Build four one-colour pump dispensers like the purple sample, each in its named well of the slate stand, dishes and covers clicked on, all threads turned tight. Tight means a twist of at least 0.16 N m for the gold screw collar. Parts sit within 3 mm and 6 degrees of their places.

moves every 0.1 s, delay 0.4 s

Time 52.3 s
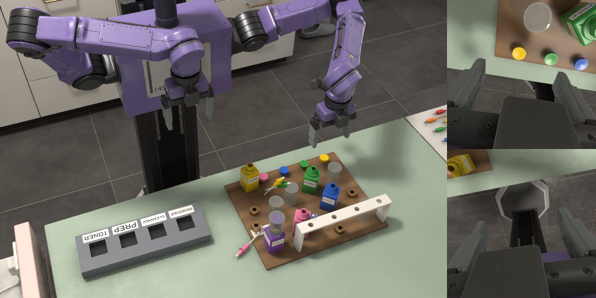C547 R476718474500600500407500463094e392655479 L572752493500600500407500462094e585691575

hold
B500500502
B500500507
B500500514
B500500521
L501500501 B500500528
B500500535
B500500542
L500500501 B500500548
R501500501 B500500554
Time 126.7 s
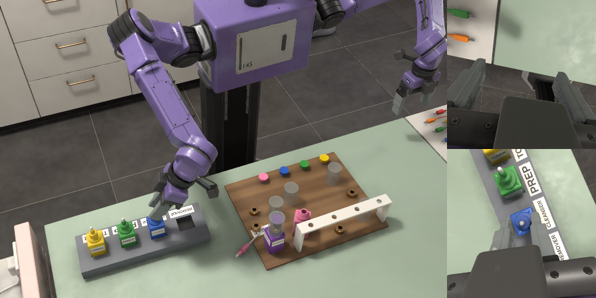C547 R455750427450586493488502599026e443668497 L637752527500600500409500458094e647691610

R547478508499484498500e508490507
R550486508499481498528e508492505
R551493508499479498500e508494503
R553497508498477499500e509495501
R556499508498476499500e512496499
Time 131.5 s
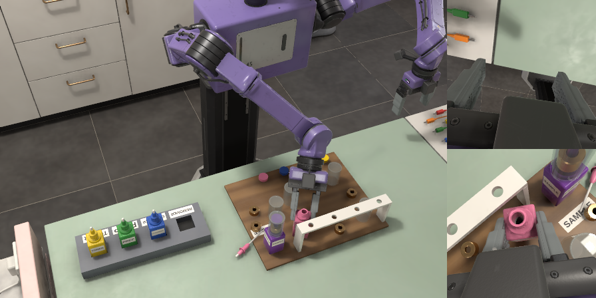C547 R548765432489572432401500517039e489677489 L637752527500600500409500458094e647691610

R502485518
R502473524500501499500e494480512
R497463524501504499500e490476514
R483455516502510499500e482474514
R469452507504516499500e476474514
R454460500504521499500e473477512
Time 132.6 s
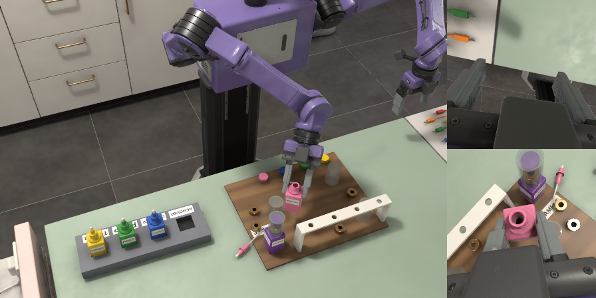C547 R540747440480575437405502532039e482666495 L637753527500600500409500458094e647691610

R417500494501527501500e468494505
R418501494500527502500e470495505
R422504495499527502500e476498504
R426508495499528503500e483501501
R432516495498527504500e491505496
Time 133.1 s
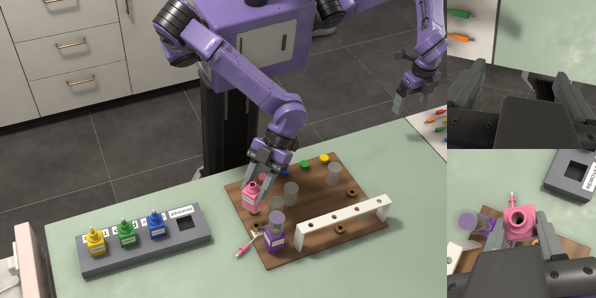C547 R512744437460577450422501563039e470661498 L637753527500600500409500458094e647691610

R438525496498526504500
R451530497498522504500e509509490
R465530499498517504500e518508491
R480522500e518505494
R491511500499505502500
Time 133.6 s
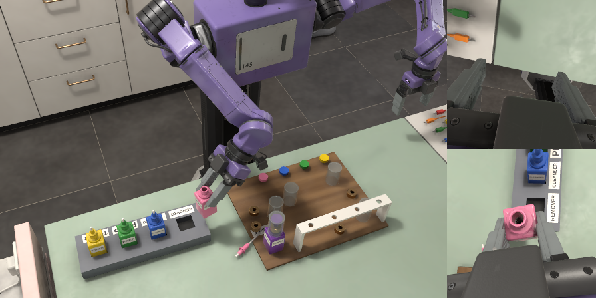C547 R486746435445576465446500584039e461660499 L637752527500600500409500458094e647691610

R497504500
hold
hold
hold
R500503500
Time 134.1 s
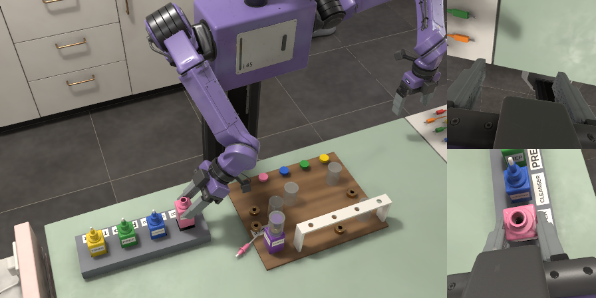C547 R473756434435572476466500594039e465663496 L637753527500600500409500458094e647691610

R500507500e507500499
R500509500e511501499
R500511500e514500500
R500513500e514502499
R500515501e514503498
R500515500e514504498
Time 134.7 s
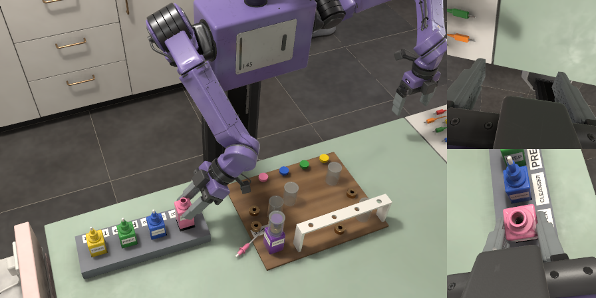C547 R473757434435572476466500594039e466663495 L637752527500600500409500458094e647691610

R500513500e513503498
R500509500e510502499
hold
hold
hold
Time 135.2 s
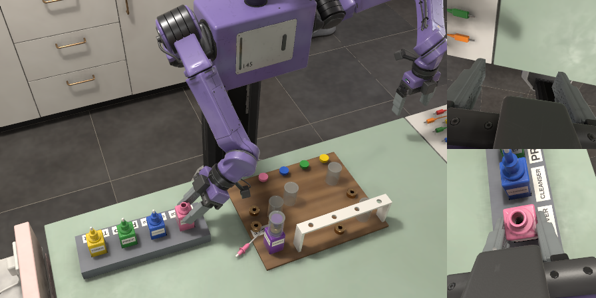C547 R472762434435572476466500594039e472664495 L637753527500600500409500458094e647691610

hold
R500501500500501499513
hold
hold
R500500500500500500500
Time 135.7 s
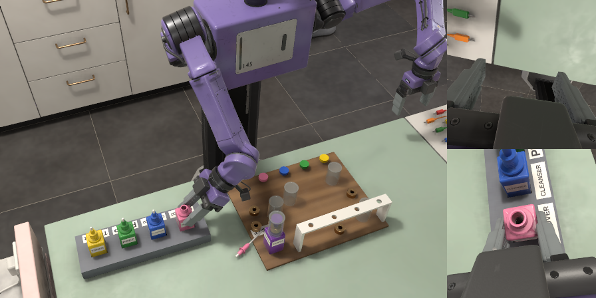C547 R473764434435572476466500594039e474665495 L637752527500600500409500458094e647691610

hold
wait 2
R504488502e509492509
R509477503501499500500e511486515
R515468502506494500500e505484517
R519468500513487501500e493489511
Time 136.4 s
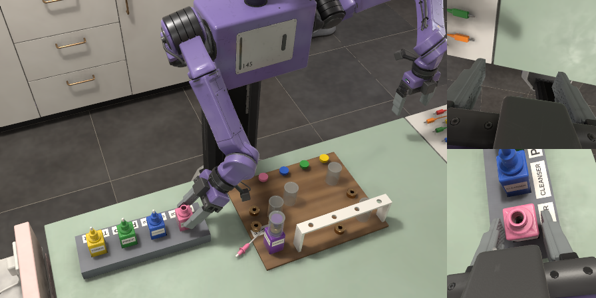C547 R473765434435572476466500594052e474665495 L637752527500600500409500458094e647691610

R520476495523475501500e478498500
R520487490533464501500e468507490
R521498485538455501500e466517481
R523505481540450500500e469525476
R524509480539448500500e473529475
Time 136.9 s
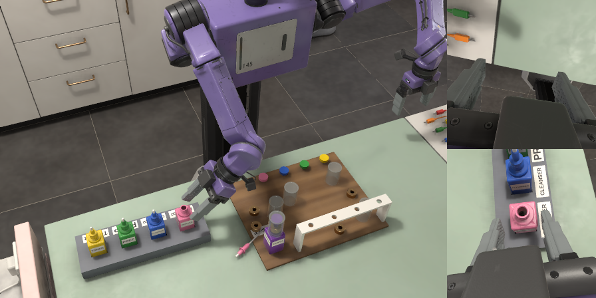C547 R477756435436574477459493591052e476661499 L637753527500600500409500458094e647691610

R522510482538446499500e475531477
R519510485536445499500e476530480
R516510488534443498470e476529483
R514509490531442497500e477527486
R514509490529441496500e479528487
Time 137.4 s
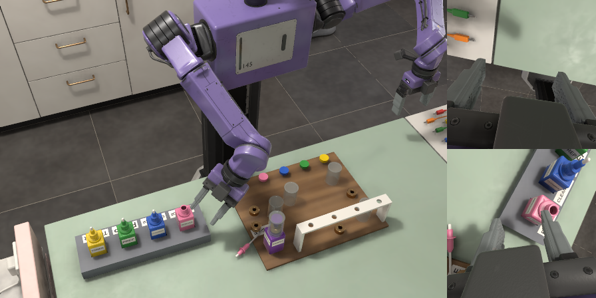C547 R486755429449584481418458539052e464666492 L637752527500600500409500458094e647691610

R514508490527440495500e482528488
R515508489526439495500e485528489
R515509489523438494500e488528489
R516510489521438494500e492528490
R516510489519437493500e494527491
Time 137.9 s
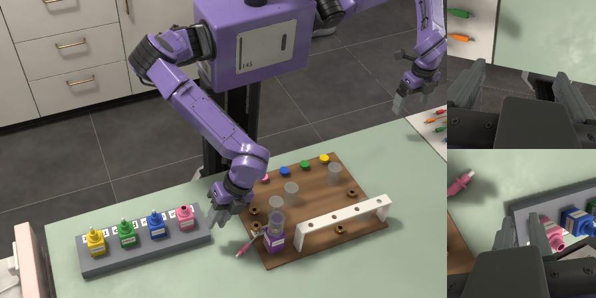C547 R492759424464592487420462454022e456678485 L637752527500600500409500458094e647691610

R517510488517437492500e497528491
R517510488515436491500e498527492
R518510488513436490500e501527492
R517510488510439490500
R515509489508444490500
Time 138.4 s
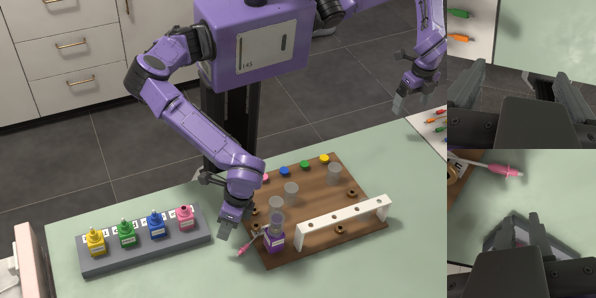C547 R499762420480598493482489402022e451689481 L637753527500600500409500458094e647691610

R512507491505456491500
R509505494503468493500
R506503497501481495500
hold
hold
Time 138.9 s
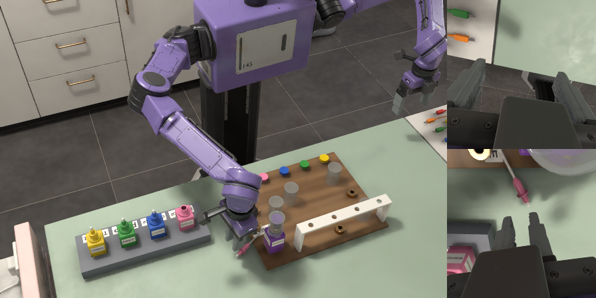C547 R505766415496600499558502419022e452698478 L637752527500600500409500458094e647691610

hold
hold
hold
R500509500500501500500
R499517500
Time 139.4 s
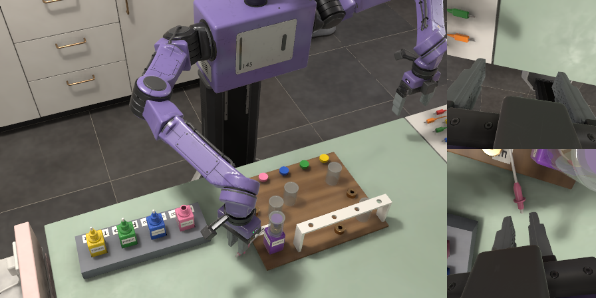C547 R507767414501600501575500434022e453701478 L637753527500600500409500458094e647691610

R499525501500502501500
R500526501
R500525500500501500500
R501522500e501511499
R500516500e501510498
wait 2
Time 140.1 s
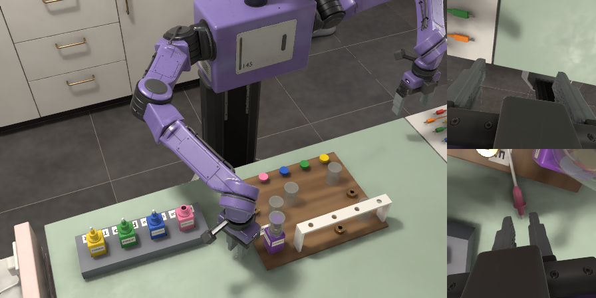C547 R507773414500600501574500433022e453703477 L637753527500600500409500458094e647691610

hold
hold
R500500501500500500478
hold
hold
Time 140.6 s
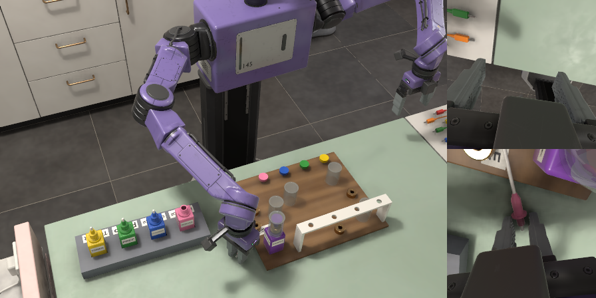C547 R507779414501600501574500433022e454706477 L637752527500600500409500458094e647691610

hold
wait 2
R500490500
R499481500
R498472500499500502500
R496468501496501505500
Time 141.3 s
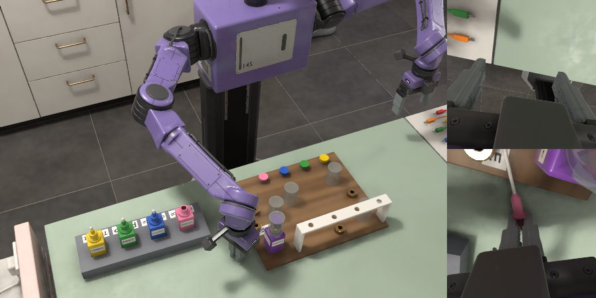C547 R507779414501600501574500433009e454706477 L637753527500600500409500458094e647691610

R490463503491502514500
R485457504484504522500e498469507
R479449506478505530500e502462509
R475443507474506534500e506459511
R472438509472506536500e510456513
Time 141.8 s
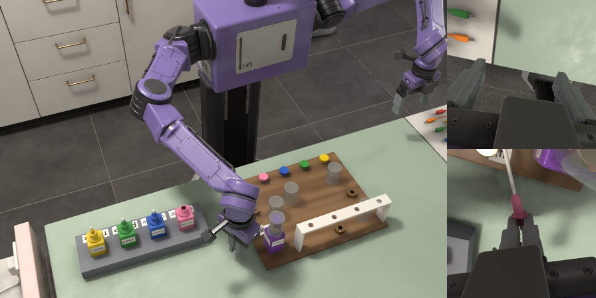C547 R506771414498600499574500432009e453703477 L637752527500600500409500458094e647691610

R469437511471506537500e512456515
R466440515470506537500e512458517
R463445518470506537500e512459519
R460453522469505536500e513461520
R458460525469504536500e517462521
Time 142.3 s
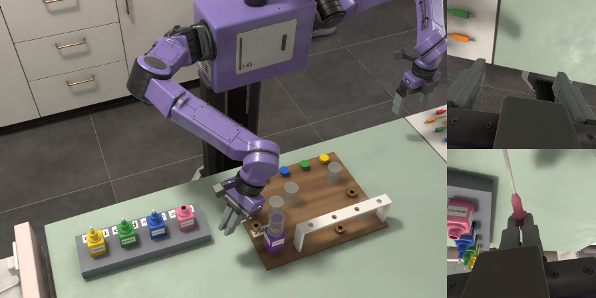C547 R498751417460587472567507426009e453689481 L637753527500600500409500458094e647691610

R457469528469503535500e523465521
R459476528471503533500e532469520
R465483525475502528500e535476516
R473488520481502522500
R483493513488501514500
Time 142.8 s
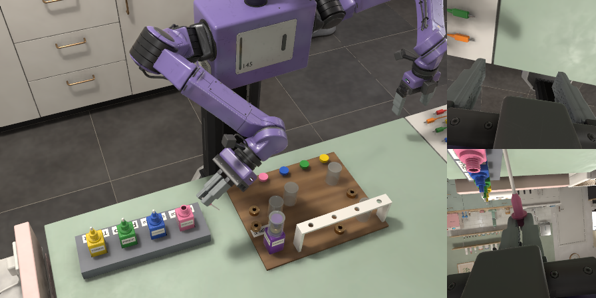C547 R483733425426543448560505420009e457674488 L637752527500600500409500458094e647691610

hold
hold
hold
hold
hold
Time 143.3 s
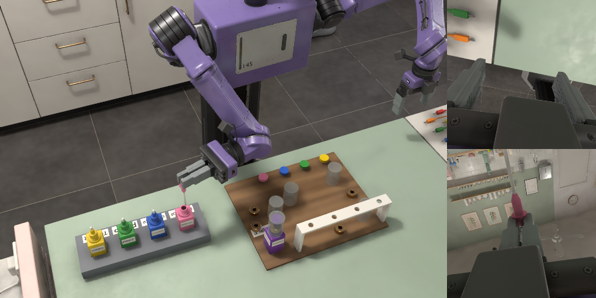C547 R472727432418503443557500418009e468665494 L637752527500600500409500458094e647691610

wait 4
R500504501
R500508500
R500512500
R500514500
R500520500
R500526500e509514490
